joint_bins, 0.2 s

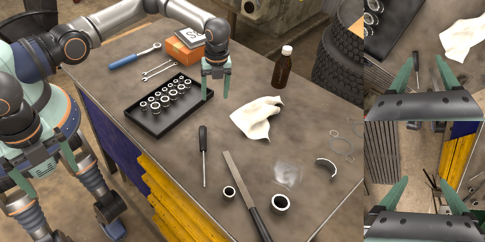R joints 119 9 -92 79 -62 97 -108, 411 6 1137, 0 0 -100, 0 100 0, 80. L joints 8 97 -6 94 97 -91 -34, 351 529 995, 0 1 -100, 61 80 1, 56. Torso joints 349. Camera 843 5 1651, -53 42 -73, 65 76 -4

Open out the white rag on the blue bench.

128 129 128 129 128 127 128 255 146 102 114 98 102 125 70 179 129
